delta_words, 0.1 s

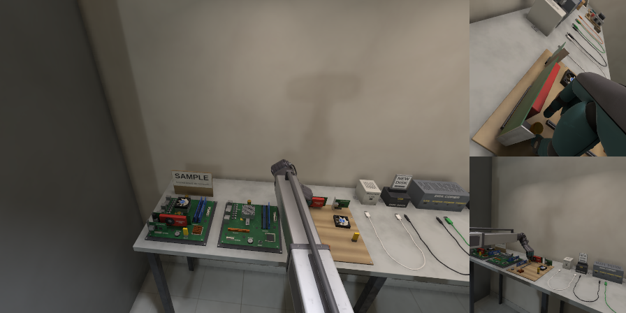R 307 737 782, 0 100 0, 99 0 -11, 12, tips 15 25 122, 15 69 123, 6 36 87, -9 32 78, -18 32 70. Base. Camera 782, 0 52 85, 100 0 0

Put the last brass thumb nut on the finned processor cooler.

R left 1 down 11 open 1t500500500i500500500m500500499r500500499l500500501 B500500500
